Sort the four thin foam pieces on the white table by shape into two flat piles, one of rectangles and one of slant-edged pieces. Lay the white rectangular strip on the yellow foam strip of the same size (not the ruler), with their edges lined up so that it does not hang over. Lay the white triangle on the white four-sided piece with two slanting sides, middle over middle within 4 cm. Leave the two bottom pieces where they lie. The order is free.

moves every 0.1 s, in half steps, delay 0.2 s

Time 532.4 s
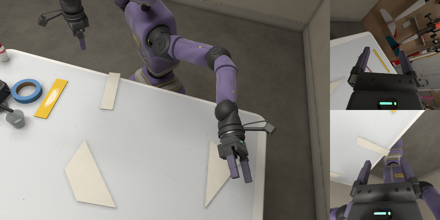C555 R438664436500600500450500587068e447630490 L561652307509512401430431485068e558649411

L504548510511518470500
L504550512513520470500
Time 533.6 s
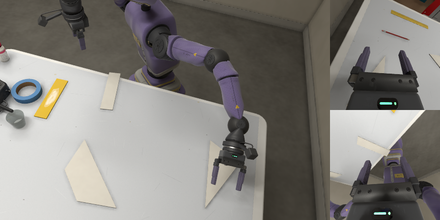C555 R438664436500600500450500587068e447630490 L562692318478548415403488519068e556650409

L503562540521524481500
L503554538519522483500
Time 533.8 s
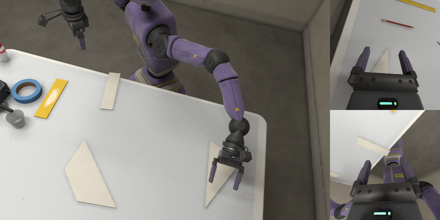C555 R438664436500600500450500587068e447630490 L562697321475554420404493525068e557650409

L501544534516518487500
L501534530514514490500
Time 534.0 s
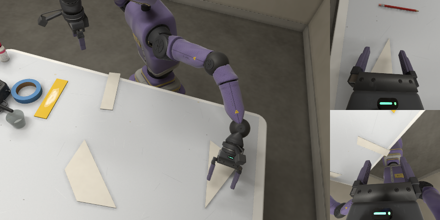C555 R438664436500600500450500587068e447630490 L562704325472562427406497534068e556651408

L501522522510510494500
L502512514506506496500
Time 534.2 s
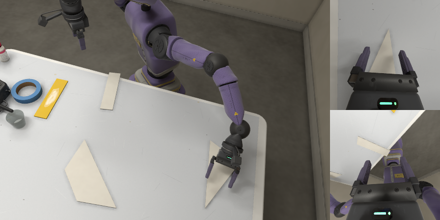C555 R438664436500600500450500587068e447630490 L562710329470568433409500541068e556653407

hold
hold
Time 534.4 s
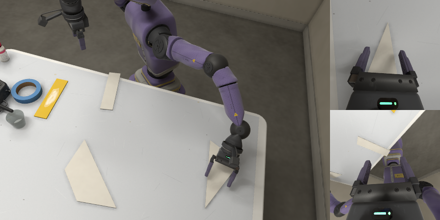C555 R438664436500600500450500587068e447630490 L562711330470570436410500543068e556653407

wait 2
L500498504
L500496506
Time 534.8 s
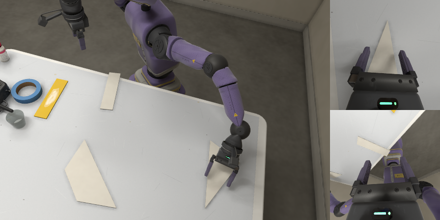C555 R438664436500600500450500587068e447630490 L562712330470571436410500543068e556653407

hold
hold
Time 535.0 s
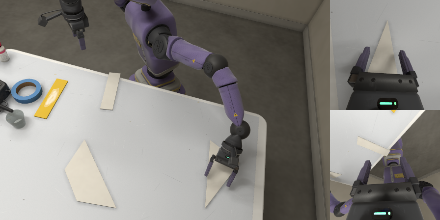C555 R438664436500600500450500587068e447630490 L562711330470571436410500543068e556653407

L502500502
L500510502
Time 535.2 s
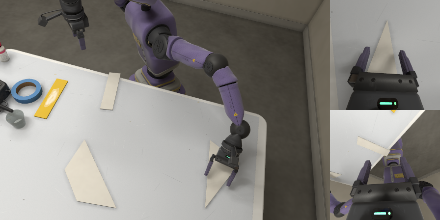C555 R438664436500600500450500587068e447630490 L562711331470571436410500543068e556652407

L498520502
L496526502
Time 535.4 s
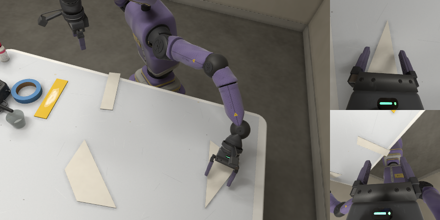C555 R438664436500600500450500587068e447630490 L562712330470571436410500543068e556653407

L498524502
L500518502
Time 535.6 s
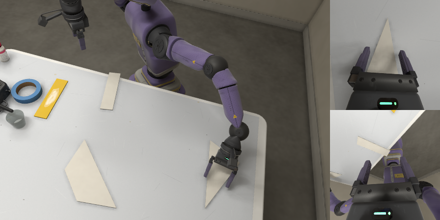C555 R438664436500600500450500587068e447630490 L562715330470571436410500543068e556654407

L500510502
L500504502
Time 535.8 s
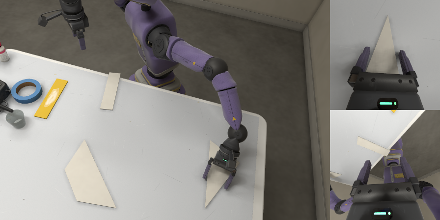C555 R438664436500600500450500587068e447630490 L562718330470571436410500543068e557656406

hold
hold
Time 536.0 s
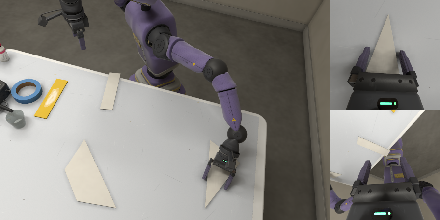C555 R438664436500600500450500587068e447630490 L562718330470570436410500543068e557657406

L500502504500500500491
hold
hold
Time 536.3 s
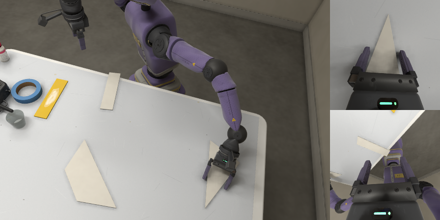C555 R438664436500600500450500587068e447630490 L562718330470570436410500543068e557657406

hold
hold
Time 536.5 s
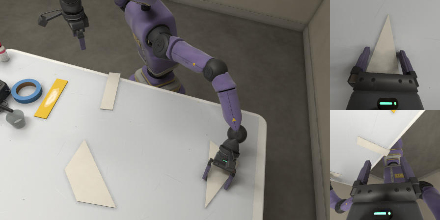C555 R438664436500600500450500587068e447630490 L562718330469570436410500543060e557657406

hold
L500500502500500500497
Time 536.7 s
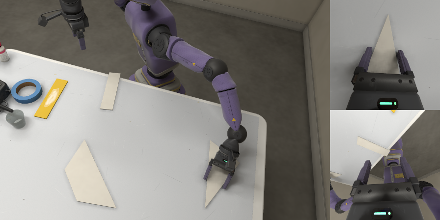C555 R438664436500600500450500587068e447630490 L562718330469570436410500543059e557657406

hold
L500498502500500500497
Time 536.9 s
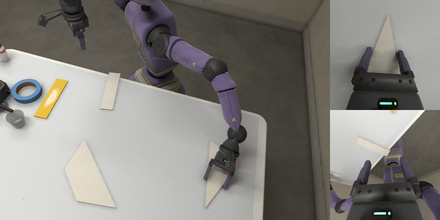C555 R438664436500600500450500587068e447630490 L562718330469570436410500543058e557657406

hold
L500498504500500500497
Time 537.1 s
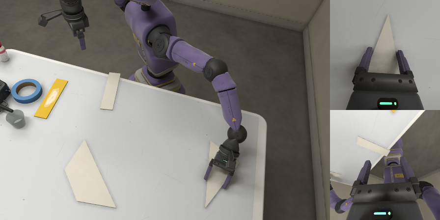C555 R438664436500600500450500587068e447630490 L562718330469570436410500543057e557657406

hold
L500498504500500500497
L500496502
L498482502500500500497
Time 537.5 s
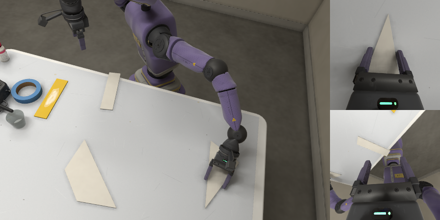C555 R438664436500600500450500587068e447630490 L562718330470570436410500543055e557657406

L490466502500498500500
L462466501500494500497
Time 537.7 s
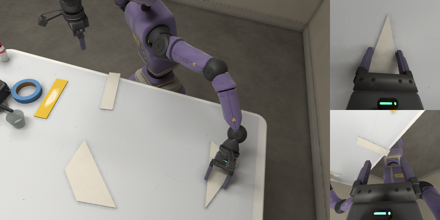C555 R438664436500600500450500587068e447630490 L562718330470570436410500543054e557657406

L430476498500490500500
L410486495500486500497
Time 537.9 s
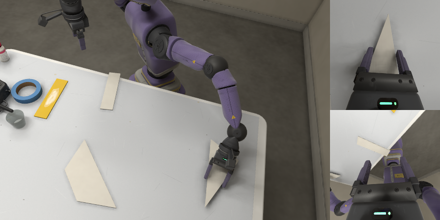C555 R438664436500600500450500587068e447630490 L558713330471571435409500541053e555652407

L404494495500486500500
L400498495500486500497
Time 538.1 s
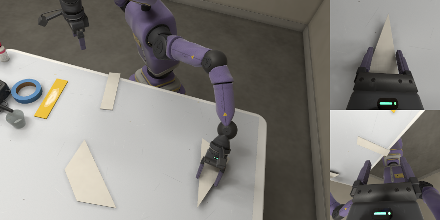C555 R438664436500600500450500587068e447630490 L551712329474571434407500537053e554649407

L400498493498484502500
L400498493498484502497
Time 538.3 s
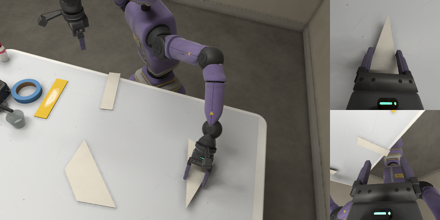C555 R438664436500600501450499587068e447630490 L540712328478571433405501532052e550645406

L402496495500486502500
L400498497500486502497
